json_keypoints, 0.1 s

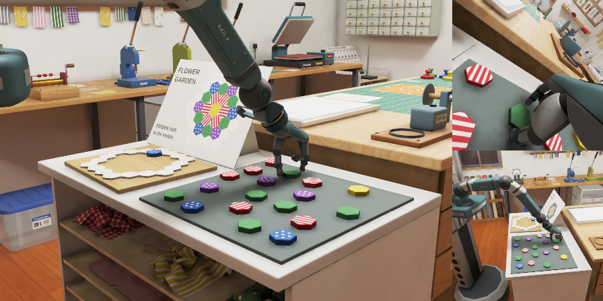R 749 107 29, 3 5 -100, 100 7 3, 33, tips 15 13 124, 15 79 125, 6 44 74. Base. Camera 137 -961 399, 36 90 -25, 92 -38 -1
{"arm": {"points": [746.0, 101.2, 148.9, 722.5, 104.8, 28.3, 775.8, 108.7, 29.8], "thumb": [15.0, 13.1, 124.3], "index": [15.2, 79.4, 125.5], "middle": [6.4, 43.8, 74.1]}, "base": [0.0, 0.0, 0.000]}

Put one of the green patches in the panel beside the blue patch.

{"arm": {"points": [745.5, 101.9, 144.8, 722.7, 105.1, 24.1, 775.9, 108.9, 25.9], "thumb": [14.8, 13.4, 124.3], "index": [15.2, 79.5, 125.5], "middle": [6.4, 43.8, 74.2]}, "base": [0.1, 0.0, 0.000]}
